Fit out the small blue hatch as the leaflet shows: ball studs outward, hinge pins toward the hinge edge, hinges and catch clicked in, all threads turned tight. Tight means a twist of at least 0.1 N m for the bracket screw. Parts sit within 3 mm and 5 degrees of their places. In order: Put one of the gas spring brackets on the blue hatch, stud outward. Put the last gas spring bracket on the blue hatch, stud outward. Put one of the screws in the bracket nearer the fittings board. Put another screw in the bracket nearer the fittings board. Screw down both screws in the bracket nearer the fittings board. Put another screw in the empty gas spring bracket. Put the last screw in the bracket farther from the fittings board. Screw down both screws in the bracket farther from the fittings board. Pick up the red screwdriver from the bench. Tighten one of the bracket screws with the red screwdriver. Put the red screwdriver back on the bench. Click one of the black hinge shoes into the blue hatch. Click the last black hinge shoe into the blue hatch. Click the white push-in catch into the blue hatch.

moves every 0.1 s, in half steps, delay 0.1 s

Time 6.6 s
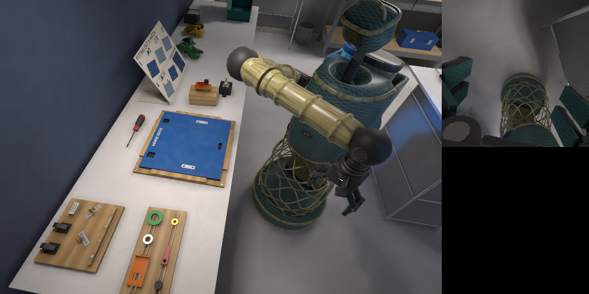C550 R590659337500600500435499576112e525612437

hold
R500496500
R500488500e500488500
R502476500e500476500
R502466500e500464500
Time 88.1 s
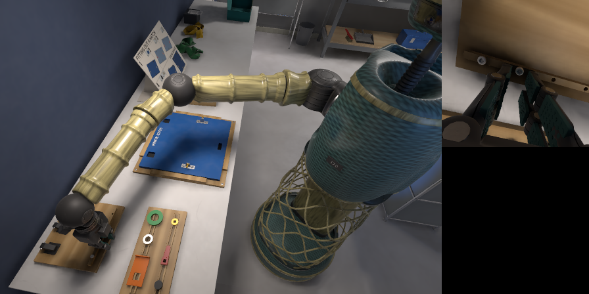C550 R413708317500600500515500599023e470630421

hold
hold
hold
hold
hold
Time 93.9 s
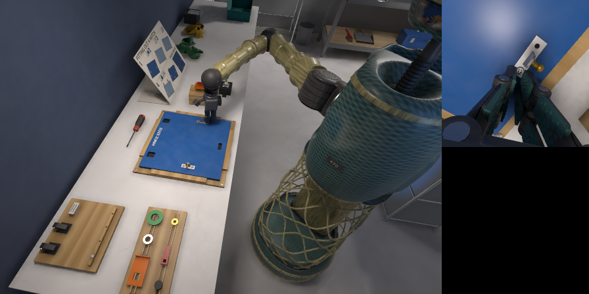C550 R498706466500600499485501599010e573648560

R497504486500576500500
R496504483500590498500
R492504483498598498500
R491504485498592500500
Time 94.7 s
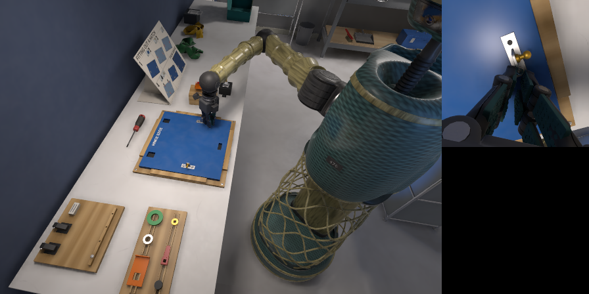C550 R496706461500600499573500568010e567649558

R500496498502500500510
R500500498502500500509
hold
hold
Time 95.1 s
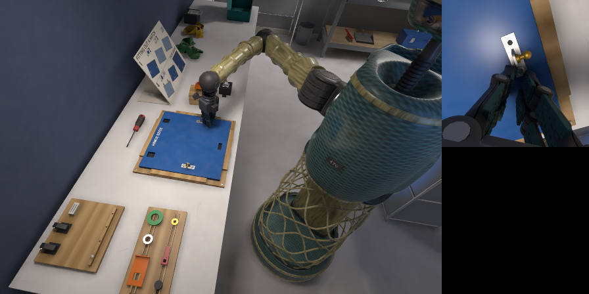C550 R496706461500600500573500568019e566649558

hold
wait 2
R502486498
R502470498
R500446500
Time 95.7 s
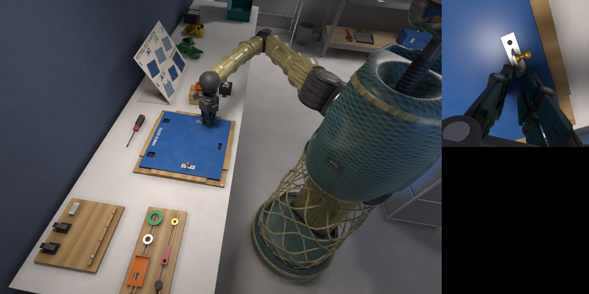C550 R496704461500600500573500568019e566649558

R498428496
R490432481500498500500
R476448459500494500517
R456470431500490500500
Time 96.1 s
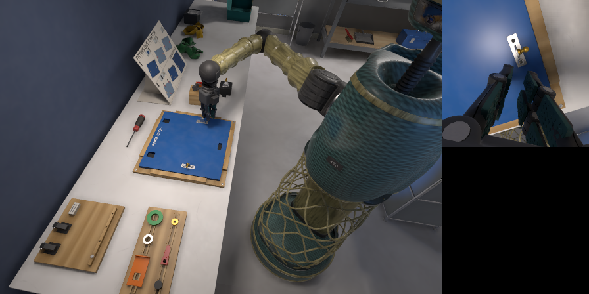C550 R495692459500600499573501568019e563649557

R443488408500488500500
R436496395500488500500
R434498389500488500500
R434498389500486500500
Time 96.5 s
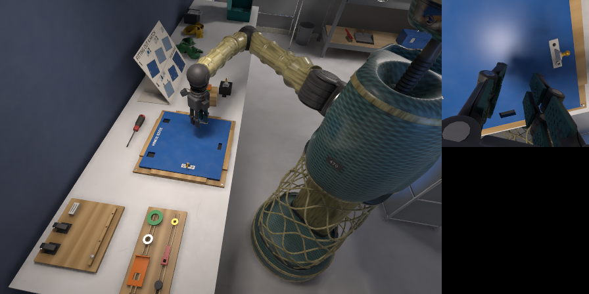C550 R484688441500600500567500574036e538641548

R434498389500486500500
R433498387498486502500
R433500387498486502500
R432500389500486502500
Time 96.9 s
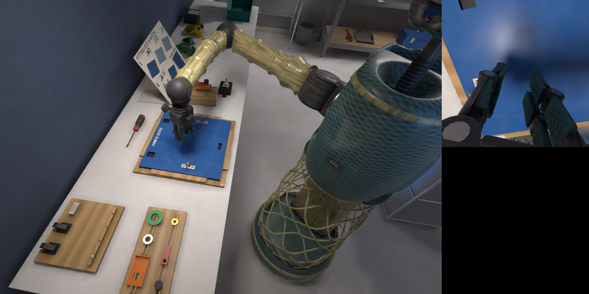C550 R469688417501600500559499581036e512631529

R434498389500486502500e415472399
R434498389498486502500
R432500389498486502500
R432498389498486502500
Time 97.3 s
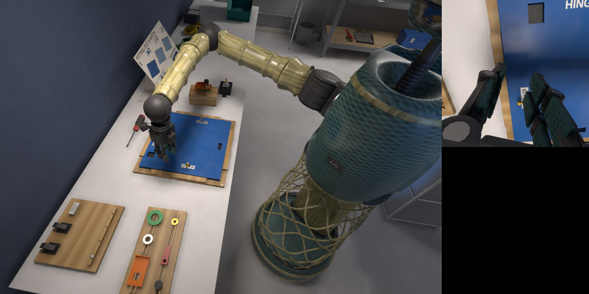C550 R455688393501600500550499586036e493624507

R432498389498486502500e444482390
R432498391500486502500e451488389
R432500391500486502500e455494385
R432500391498486502500e461496384
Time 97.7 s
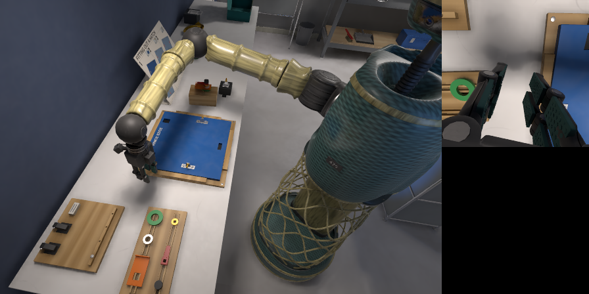C550 R440688369501600500541499591036e480619481

R432500391498486502500e467496380
R432498389500486504500e474498377
R432498389500486504500e480500373
R432500391498486502500e485506368
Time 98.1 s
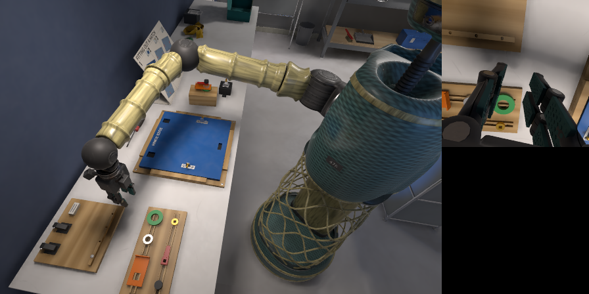C550 R425688345501600500531499595036e472618454

R432500393498486502500e493508367
R432500393500486504500e501512361
R434504395500488504500e510520358
R446522412500490504500e514526375
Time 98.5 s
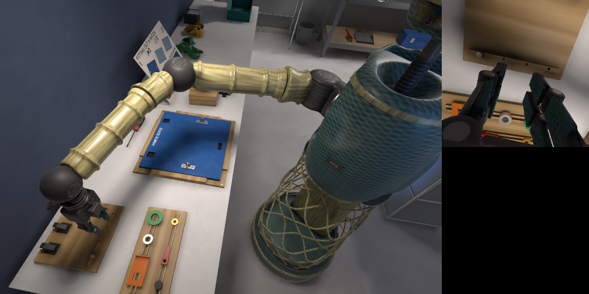C550 R410688321501600500521500598036e471620424

R458542436500492502500e518534397
R475546465e512534441
R487540489498498504500
R494522501
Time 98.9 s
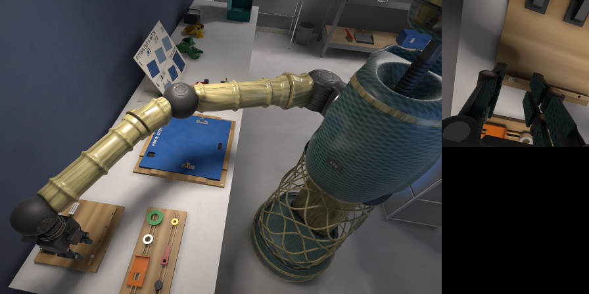C550 R401695306502600500515499599036e474627401

hold
hold
R500526498502500500487
R500550498
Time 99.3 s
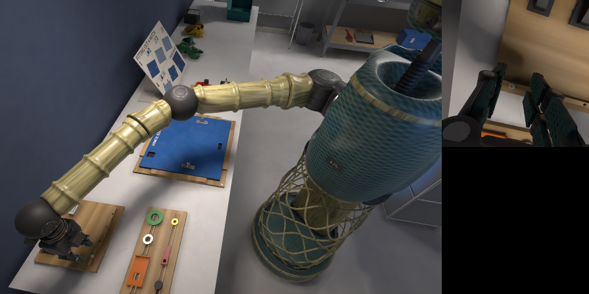C550 R401698306500600499515501599036e474628401

R500552498
R500534500
hold
R502502500
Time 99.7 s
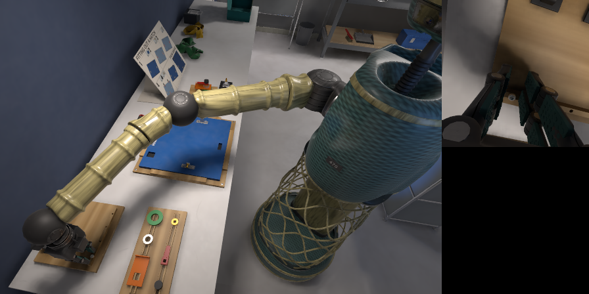C550 R400707306500600500515500599023e474632399

hold
R502500500500500500477
hold
hold
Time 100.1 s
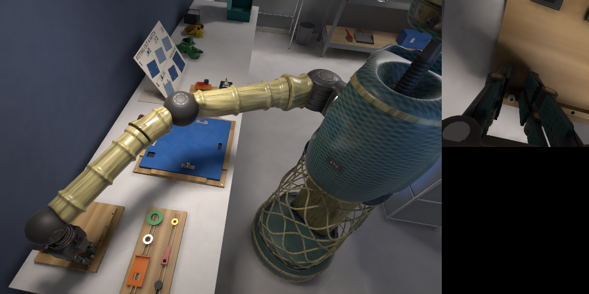C550 R401708306500600500515500599018e474632399

hold
hold
hold
R500482500
R502464502e497490508
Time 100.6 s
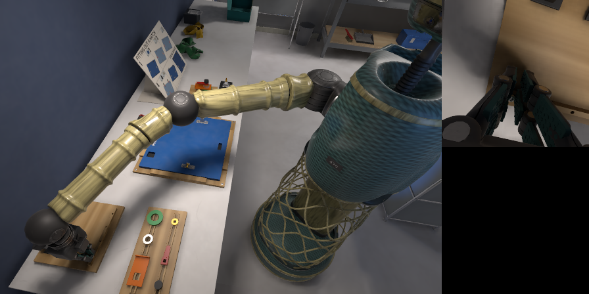C550 R401708306500600500515500599010e474632399

R507444511500498500500
R515436528500496500500
R527448555500494500500
R538474580500490500500e483474615
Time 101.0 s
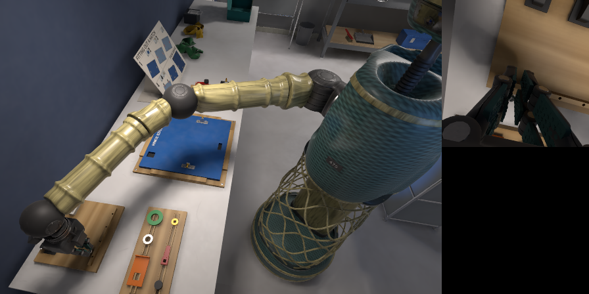C550 R402697309500600500513500599010e473627405

R547492599500488498500e487486633
R552500608500488496500e495494638
R556500610500488498500e501496637
R555498612500486498500e509494634
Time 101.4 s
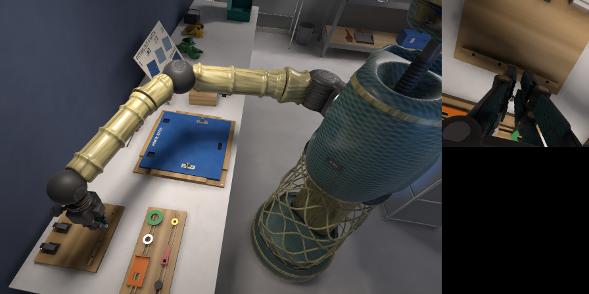C550 R412694329499600500505500600010e470622433

R557500614500486498500e516494628
R555502612502486498500e522498623
R555502612502486498500e527502617
R555500612500488496500e533510618
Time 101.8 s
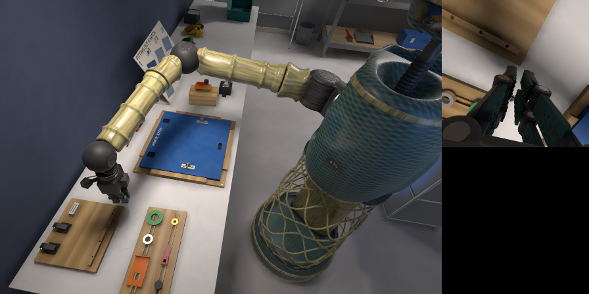C550 R425694356499600499493500600010e475621468

R555500614500488496500e539512616
R555500614502486498500e547510617
R555502612502486498500e551512612
R555500612502486498500e558514610
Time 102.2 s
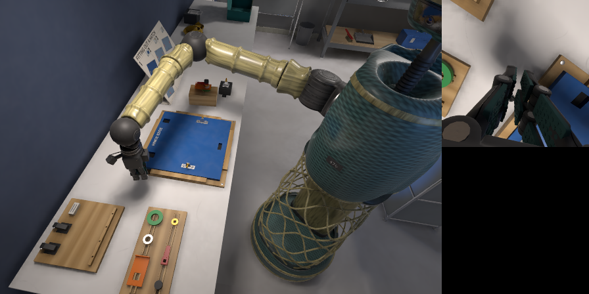C550 R437694380499600499484501599010e485624494

R555500612502486498500e564520609
R555500612500488498500
R555502612500488498500
R555502612502486500500
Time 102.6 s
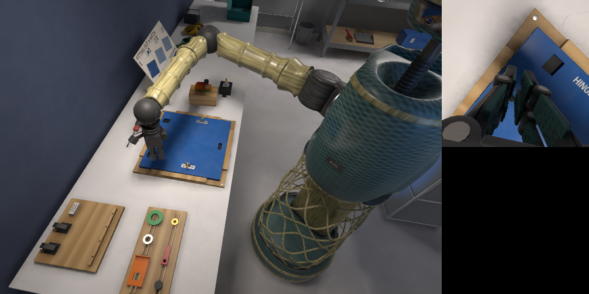C550 R447694401500600499475501597010e496627511

R557500612502486500500
R557500612502486498500
R555502612502488498500
R553502612502488498500
